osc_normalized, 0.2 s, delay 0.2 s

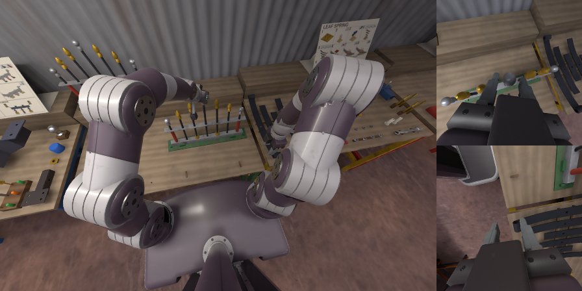R 289 -322 275, -1 0 -100, 100 -2 -1, 46. L 555 -43 394, 58 -26 -77, -43 -90 -2, 45. Base. Camera 7 -15 908, 47 -9 -88, -19 -98 0

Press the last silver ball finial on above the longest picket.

[0.000, 0.000, 0.000, 0.000, 0.000, 0.000, 0.02, -0.211, 0.100, 0.089, -0.014, 0.000, 0.000, 0.04, 0.000, 0.000, 0.000]
